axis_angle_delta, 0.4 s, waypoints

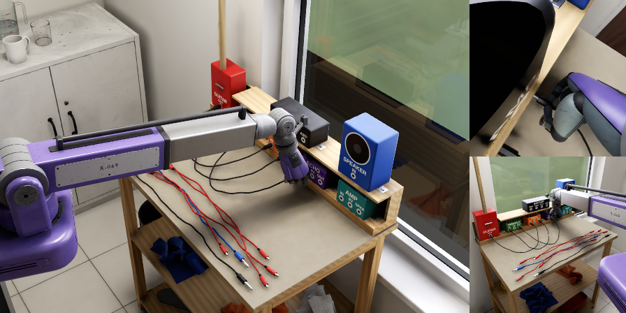R 807 147 883, 4 52 -85, 33 -81 -48, 0, tips 17 38 103, 19 60 104, 7 33 70, -8 29 64, -17 31 57. Base. Camera 227 -1182 2053, 22 76 -61, 96 -28 0

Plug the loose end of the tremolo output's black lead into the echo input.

position: 1.4 0.5 0.1; rotation: -0.20 0.34 -0.92 3.8; thumb: 0.5 2.3 -1.7; index: 0.6 -2.3 -1.9; middle: 0.0 0.0 0.1; ring: 0.0 0.0 -0.1; little: 0.1 0.0 0.1
base: 0.0 0.0 0.0
